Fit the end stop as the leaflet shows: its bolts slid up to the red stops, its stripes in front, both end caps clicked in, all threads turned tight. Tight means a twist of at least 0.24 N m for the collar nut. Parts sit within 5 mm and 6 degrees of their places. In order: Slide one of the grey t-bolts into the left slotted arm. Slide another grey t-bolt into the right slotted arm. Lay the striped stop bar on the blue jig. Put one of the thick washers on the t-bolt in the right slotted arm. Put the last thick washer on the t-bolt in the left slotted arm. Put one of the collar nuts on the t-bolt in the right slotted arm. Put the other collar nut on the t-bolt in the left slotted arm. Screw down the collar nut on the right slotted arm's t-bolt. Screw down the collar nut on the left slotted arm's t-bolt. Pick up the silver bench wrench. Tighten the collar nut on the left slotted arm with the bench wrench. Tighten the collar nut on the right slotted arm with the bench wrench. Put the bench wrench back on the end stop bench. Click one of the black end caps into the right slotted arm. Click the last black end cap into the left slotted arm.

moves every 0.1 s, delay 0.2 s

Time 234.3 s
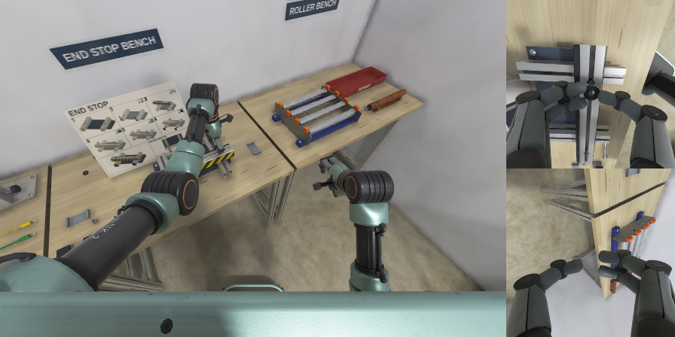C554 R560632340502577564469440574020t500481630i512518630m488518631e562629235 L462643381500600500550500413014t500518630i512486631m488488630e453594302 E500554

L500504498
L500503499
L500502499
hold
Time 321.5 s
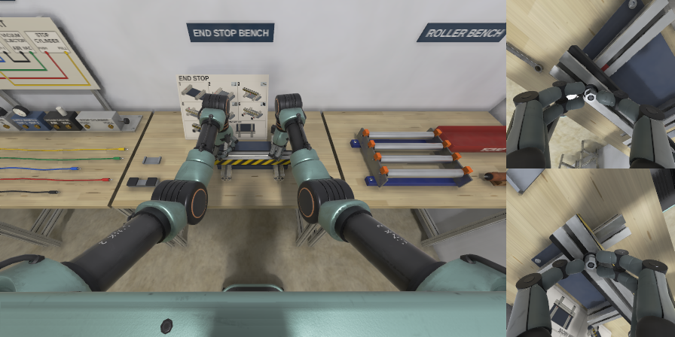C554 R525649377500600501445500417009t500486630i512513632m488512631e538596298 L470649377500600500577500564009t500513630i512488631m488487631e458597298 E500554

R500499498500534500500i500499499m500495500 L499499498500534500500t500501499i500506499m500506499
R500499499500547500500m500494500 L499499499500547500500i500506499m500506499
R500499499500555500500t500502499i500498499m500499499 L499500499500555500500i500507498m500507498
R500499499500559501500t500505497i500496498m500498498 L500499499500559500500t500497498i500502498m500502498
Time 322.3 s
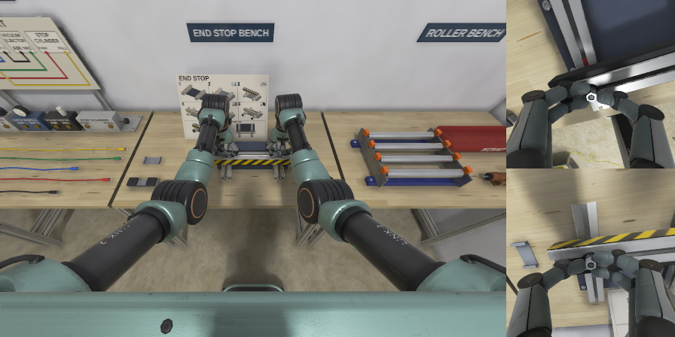C554 R525649377500600500407500537007t500486630i512512631m488508631e538596298 L470649377500600500578500438008t500515630i512491631m488490631e458597298 E500554

R500499499500559500500 L500499499500559500500
R500499499500559500500 L500499499501559500500
R500499499500557500500 L500499498501557500500
R500499498500559500500 L500499498500559501500
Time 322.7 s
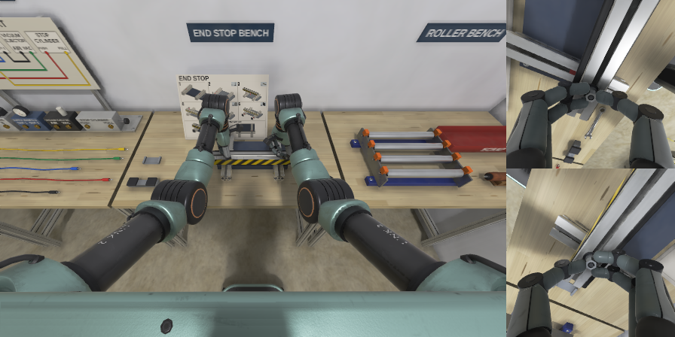C554 R525649377500600500465500594007t500486630i512512631m488508631e538596298 L470649377500600501506501400008t500515631i512491631m488490631e458597298 E500554

R500499498501557500500 L499499499500558501500
R500499498501558500500 L499499499500559500500
R500499499500558501500 L499499498500557500500
R500499499500559501500 L500499498500558501500
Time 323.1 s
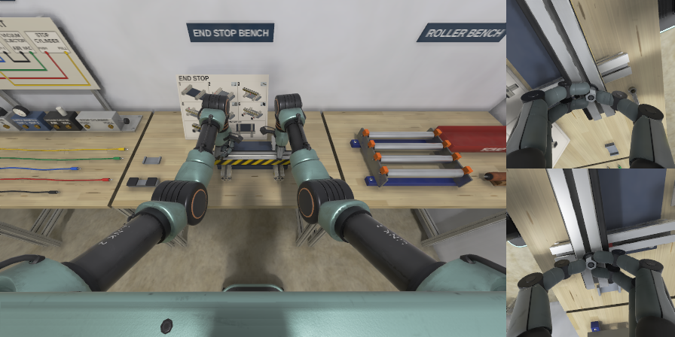C554 R525649377500600500535500594007t500486630i512512631m488508631e538596298 L470649377500600501439501421007t500515631i512491631m488490631e458597298 E500554

R500499499500558500500 L500500499500558501500
R500499499500558500500 L500500499500559501500
R500499499500558500500 L499499499500558500500
R500499499500559500500 L500500498500559500500
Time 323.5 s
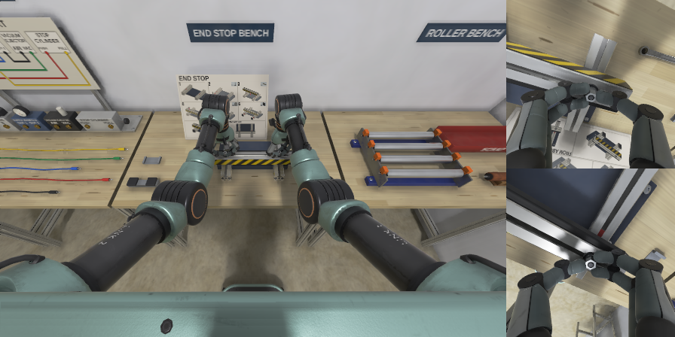C554 R525649377500600500596500528007t500486630i512512631m488508631e538596298 L470649377500600501400500501007t500515631i512491631m488490631e458597298 E500554

R500499499500559500500 L499500499500559501500
R500499499500558500500 L500500499500558501500
R500499499500557500500 L500500499500558501500
R500499498500559500500 L500500499500559500500
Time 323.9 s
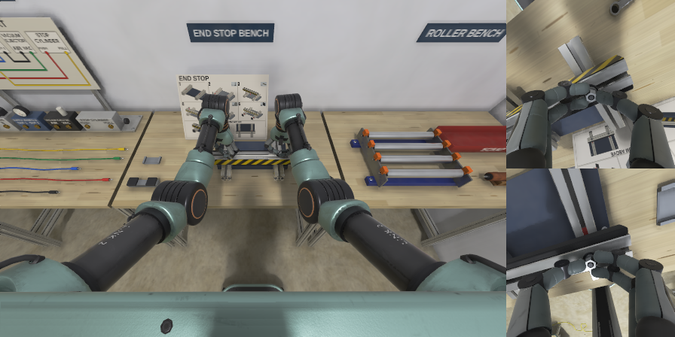C554 R525649377500600500585500447007t500486630i512512631m488508631e538596298 L470649377500600501434499575007t500515631i512491631m488490631e458597298 E500554

R499499498500546500500 L499500498500546500500
R499500499500525500500 L499500498500524500500
R500499499t500507496i500493497m500496497 L499500498500507500500
Rt500506497i500494498m500497498 L500500499
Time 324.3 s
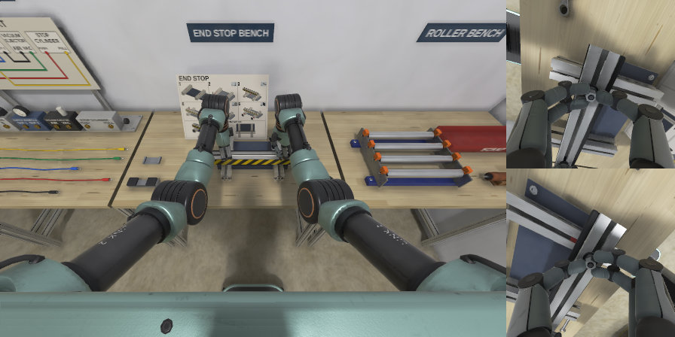C554 R525649377500600500547500412007t500486630i512512631m488508631e538596298 L470649377500600501480499598007t500515631i512491631m488490631e458597298 E500554

hold
Ri500494497
R499500499500499500500t500505497i500495497m500498498 L499500499500499500500t500492495i500506497m500506497
R499500499500497500500t500502498i500498498m500502499 L499500498500497500500t500496497i500501498m500501498
R499499498500490500500t500498499i500502499m500506500 L499500498500490500500t500501498i500495499m500496499
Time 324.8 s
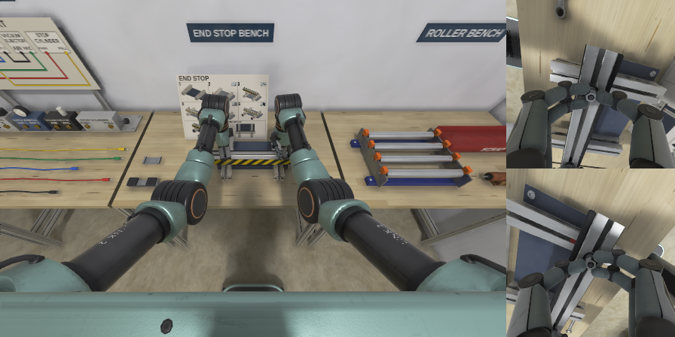C554 R525649377500600500547500412007t500486630i512512631m488508631e538596298 L470649377500600501480499598007t500515631i512491631m488490631e458597298 E500554

R499499498500479500500t500497500i500504500m500508500 L500500499500479500500t500502499i500494499m500494499
R500499498500466500500i500504500m500508501 L500499499500466500500t500503500i500493500m500494500
R500499499500453500500i500503500m500504500 L500498499500452500500i500496500
R501498498500445500500i500501500 L500498498500444500500m500499500
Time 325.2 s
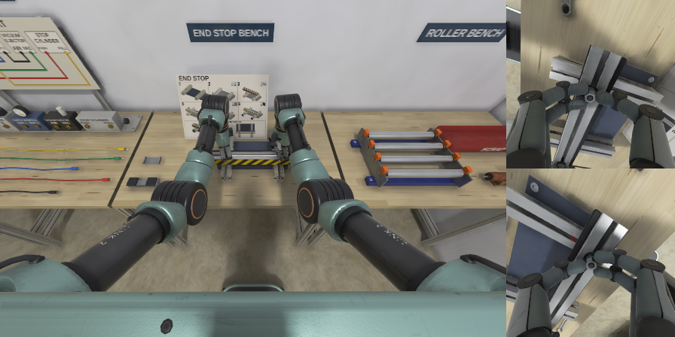C554 R525649377500600500564500423013t500484629i512514631m488513630e538596298 L470650377500600500461500592012t500516629i512486630m488486630e458597298 E500554

R500498499501443500500 L500498498500443500500
R500499498500442500500 L500498498501443500500
R500499499500442500500 L500499499501442500500
R500499499500442500500 L500499499500442499500
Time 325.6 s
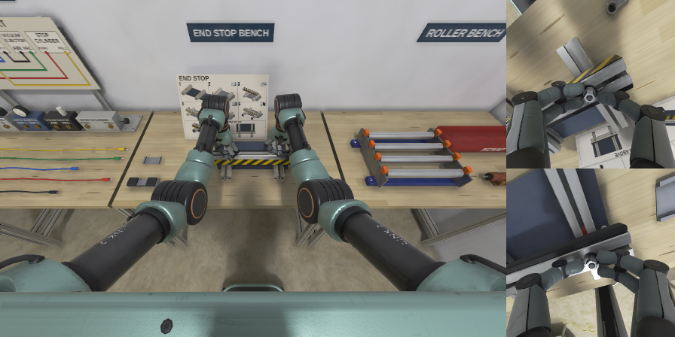C554 R525649377500600501600500491016t500483630i512516631m488516630e538596298 L470649377500600500407500538017t500517630i512484630m488484630e458597297 E500554

R500499499500442500500 L500499499500442499500
R500499498500442500500 L500499498500442500500
R500498498500442500500 L500499498500442500500
R500499498500442500500 L500498498500442500500
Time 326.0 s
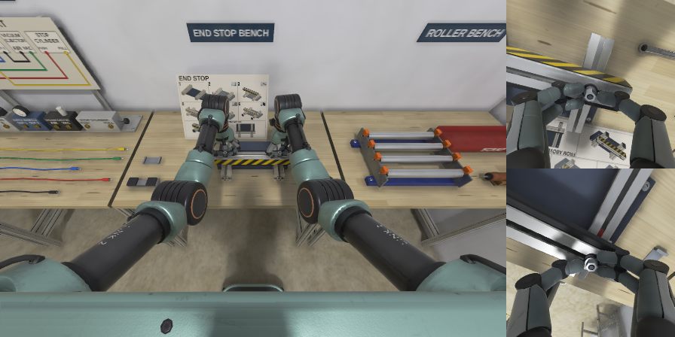C554 R525649377500600500574500567016t500483630i512516631m488516630e538596298 L470649377500600501410500457017t500517630i512484630m488484630e458597297 E500554

R500498499500443500500 L500498499500443499500
R500499499500442500500 L500499499500442499500
R501499498500441500500 L500499499500441500500
R501499498500441500500 L500499498500441500500
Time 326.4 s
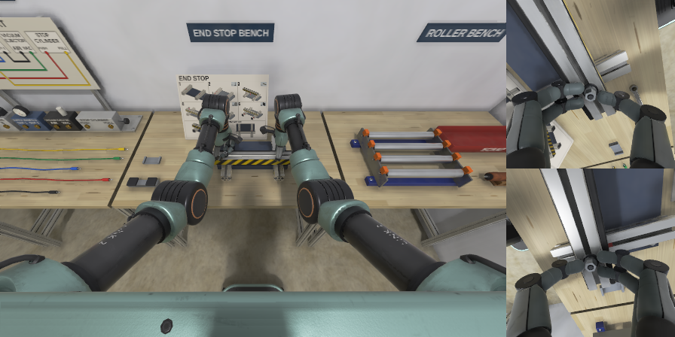C554 R525649377500600500491500600016t500483630i512516631m488516630e538596298 L470649377500600500480500402017t500517630i512484630m488484630e458597298 E500554

R500499498500442500500 L500498498501442500500
R500499499501441500500 L500499498501441500500
R500499499501442500500 L500499499500442500500
R500499498500441500500 L500499499500442499500
